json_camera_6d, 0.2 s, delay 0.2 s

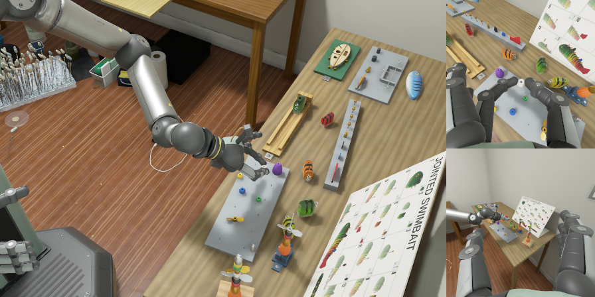R -327 121 765, 93 -21 31, 37 59 -72, 126, tips 0 -75 145, 23 74 147, 0 74 147, -23 74 147. L 101 45 1219, 78 29 55, 18 74 -65, 10, tips 0 16 145, 23 -92 138, 0 -12 147, -23 -91 137. Base. Camera 1075, 3 -66 -75
{"right": {"position": [-0.327, 0.121, 0.765], "rotation": [0.036, -0.781, -0.624, 0.371, 0.590, -0.717], "gripper": 0.126, "thumb": [0.000, -0.075, 0.145], "index": [0.023, 0.074, 0.147], "middle": [0.000, 0.074, 0.147], "ring": [-0.023, 0.074, 0.147]}, "left": {"position": [0.101, 0.045, 1.219], "rotation": [0.598, -0.606, -0.524, 0.180, 0.739, -0.649], "gripper": 0.010, "thumb": [0.000, 0.016, 0.145], "index": [0.023, -0.092, 0.138], "middle": [0.000, -0.012, 0.147], "ring": [-0.023, -0.091, 0.137]}, "base": [0.000, 0.000, 0.000]}

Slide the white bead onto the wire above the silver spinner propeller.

{"right": {"position": [-0.327, 0.121, 0.765], "rotation": [0.035, -0.781, -0.624, 0.371, 0.590, -0.717], "gripper": 0.126, "thumb": [0.000, -0.075, 0.145], "index": [0.023, 0.074, 0.147], "middle": [0.000, 0.074, 0.147], "ring": [-0.023, 0.074, 0.147]}, "left": {"position": [0.124, 0.068, 1.124], "rotation": [0.603, -0.502, -0.620, -0.058, 0.747, -0.662], "gripper": 0.000, "thumb": [0.000, 0.013, 0.143], "index": [0.023, -0.091, 0.138], "middle": [0.000, -0.007, 0.145], "ring": [-0.023, -0.091, 0.137]}, "base": [0.000, 0.000, 0.000]}
